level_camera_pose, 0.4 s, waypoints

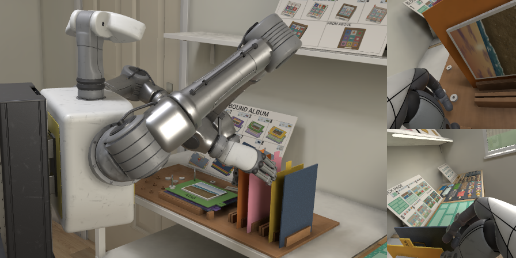R 214 472 1337, 59 64 49, 67 -5 -74, 13, tips 16 36 134, 25 65 135, 6 65 135, -11 66 132. L 195 626 1608, -2 100 -6, -98 -1 19, 11, tips 17 -32 123, 18 -70 124, 7 -47 80, -11 -44 71. Base. Camera 697, 1 26 97, 100 -3 0
R553618584559564549567495426013t500500500i500500500m500500500r500500500 L549656652498600494402499519011t500500500i500500500m500500500r500500500 B500500500

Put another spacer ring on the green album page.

R553618584559564549567495426012i500500499 L568661648500600500402500518011r500500499
